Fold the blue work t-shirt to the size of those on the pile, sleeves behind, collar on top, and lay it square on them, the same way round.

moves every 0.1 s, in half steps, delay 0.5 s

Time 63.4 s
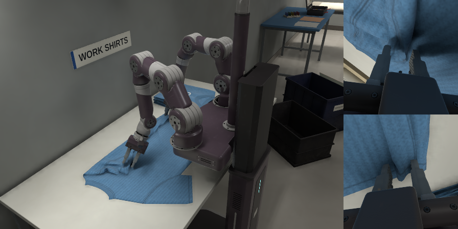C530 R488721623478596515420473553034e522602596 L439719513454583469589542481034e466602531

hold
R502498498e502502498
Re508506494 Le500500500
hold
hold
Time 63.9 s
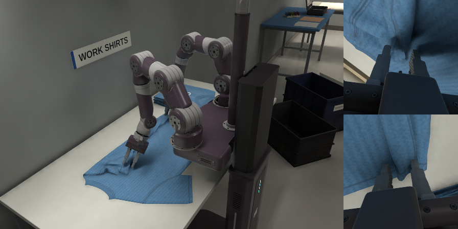C530 R488721623479597515420474553034e521602597 L439719513454583469589542481034e466602531

R498498500496500492500e492502504 L496498498498500490500
R496498502490500486500 L490498496498500478500
R496500504490500482500 L486498496498500476500
R494500502490500484500e470500520 L486498496496500476500e486492488
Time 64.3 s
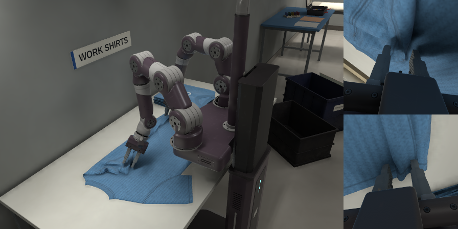C530 R488721623478597515420474553034e522602596 L439719513454583469589542481034e466602531

R494498500490502486500 L488496496496500476500
R496498500490500486500 L490496496498500474500
R498500500494500490500 L494504496500500478500
R500506498496500494500 L496510498498500480500
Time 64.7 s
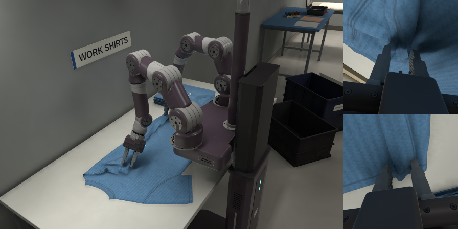C530 R487721623485598510418482554034e520602597 L437719512463587468593532481034e463600529

R504508496496500494500 L500510496498502482500
R506508496496500494500 L504510496498502484500
R512504492 L514506492498500490500
R518500488 L524500490
